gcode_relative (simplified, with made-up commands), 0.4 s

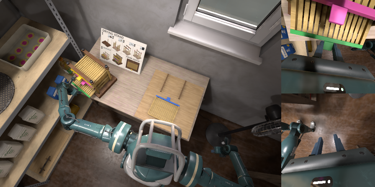R 268 -470 478, -8 8 -99, 31 -95 -10, 36. L 257 740 589, 29 -7 -96, -25 -97 0, 29. Base. Camera 6 66 1850, 33 14 -93, 40 -92 0

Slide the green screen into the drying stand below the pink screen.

T2 G91 G1 X3.9 Y-0.4 Z0.0 A0.0 B0.0 C0.0 S0.2
